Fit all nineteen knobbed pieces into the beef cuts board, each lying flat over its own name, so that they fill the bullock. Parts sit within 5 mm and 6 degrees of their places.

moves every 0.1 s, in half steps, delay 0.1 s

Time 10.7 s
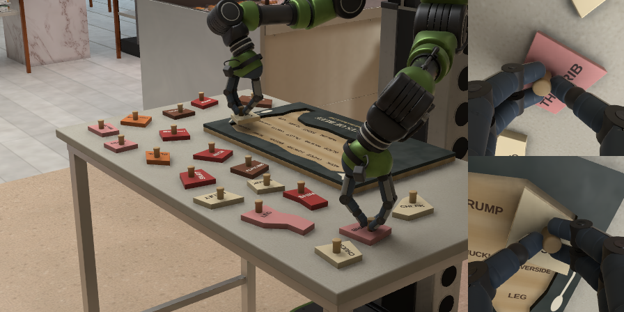C520 R503635723492600505415490552002t500490645i512510646m488509646e570573767 L560644569508600496409509541002t500511645i512491647m488492646e605571642

hold
hold
hold
R501506502 L501484502
R501514502 L501468502
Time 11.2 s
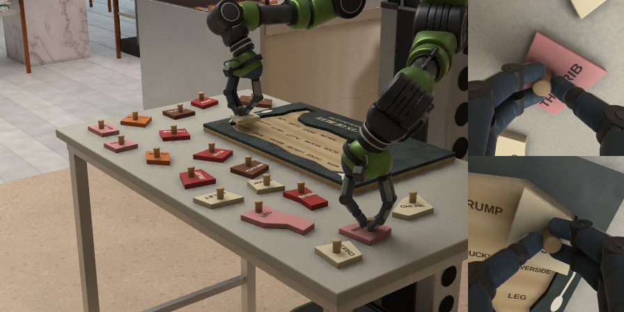C520 R503635723492600505415490552002t500490645i512510646m488509646e570573767 L560644569508600496409509541002t500511645i512491647m488492646e605571642

R501518502 L501444502
R501518502 L502430504502502499500
R501518502 L502424510502504499500t500494498i500507497m500504499
R499516503 L502432519502506499500
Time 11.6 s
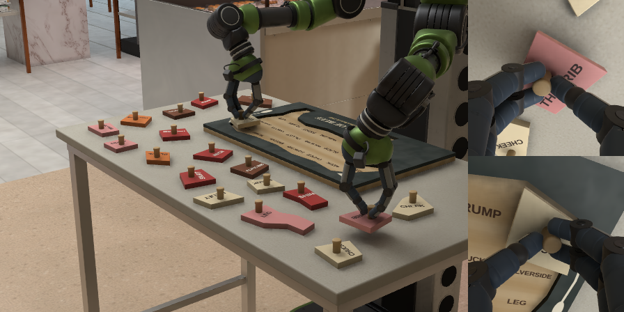C520 R503638723492600505415490552002t500490645i512510646m488509646e570573767 L560636569508600496409509541002t500511645i512491647m488492646e605571643

R499510503 L499456538500512500500
R499506503t500503499i500496498m500498499 L498478557500518500500
R499504503t500501500i500499500m500499500 L497492584500528500500
R499504503t500499500i500501500m500501500 L496496608500536500500
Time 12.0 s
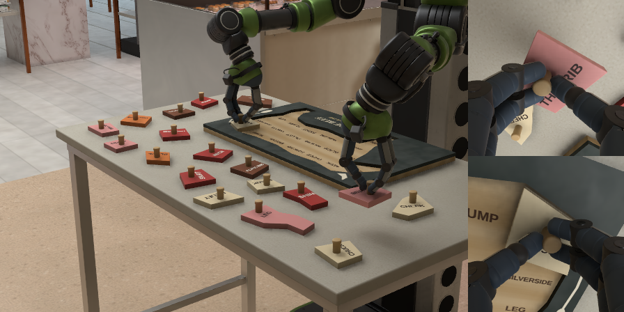C520 R503640723492600505415490552002t500490645i512510646m488509646e570573767 L560627575508600495412509547002t500511645i512491647m488492647e607572647

Rt500498500i500502500m500502500 L495498631500544500500
R501500502497500499500t500497500i500504500m500504500 L494500644500548500500
R501498502t500496500i500505500m500505500 L494500653502552499500
R501492502t500493500i500507500m500508500 L493500655503552501500
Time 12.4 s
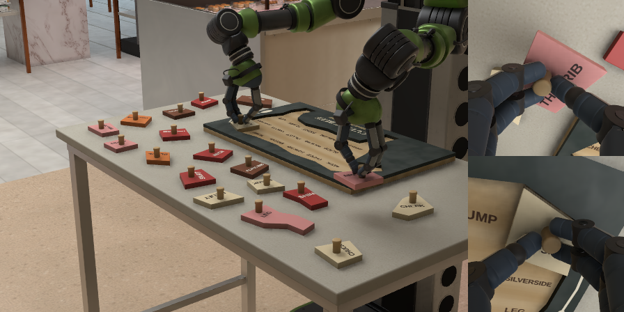C520 R503641723492600505415491552006t500488645i512512646m488511646e570573767 L559627596507600493427509567002t500511645i512491647m488492647e612574662

R501472502 L493498657503554501500
R501452502 L495498657503554501500
R496446511500508500500i500501500 L495498657502554499500
R491456525502522499500 L495500657502554499500
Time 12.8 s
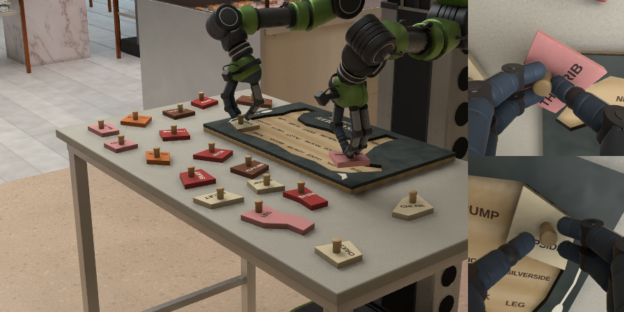C520 R503637723492600504415491552019t500481645i512518646m488518646e570573767 L557626623504600492453509588002t500511645i512491647m488492647e623574675

R478474555502548499500 L493500657501554502500
R465490585502576499500 L493500657503554501500
R452498612500598500500 L493500657503552501500
R445500626500612500500 L493500657503552501500
